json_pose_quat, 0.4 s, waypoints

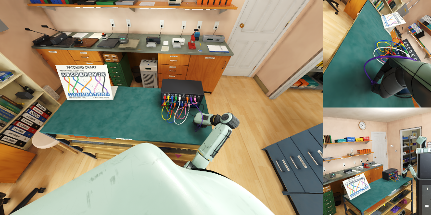R 509 262 888, 24 12 -96, -46 89 0, 1, tips 20 42 149, 22 71 150, 9 53 80, -14 50 70. Base. Head 59 52. Camera 69 64 1606, 32 53 -79, 86 -51 0
{"arm": {"position": [0.509, 0.262, 0.888], "rotation": [0.131, -0.233, 0.963, 0.031], "gripper": 0.001, "thumb": [0.020, 0.042, 0.149], "index": [0.022, 0.071, 0.150], "middle": [0.009, 0.053, 0.080], "ring": [-0.014, 0.050, 0.070]}, "base": [0.000, 0.000, 0.000], "head": [1.030, 0.907]}

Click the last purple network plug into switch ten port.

{"arm": {"position": [0.501, 0.284, 0.887], "rotation": [0.125, -0.329, 0.935, 0.044], "gripper": 0.000, "thumb": [0.021, 0.050, 0.147], "index": [0.023, 0.064, 0.148], "middle": [0.009, 0.053, 0.078], "ring": [-0.014, 0.050, 0.069]}}
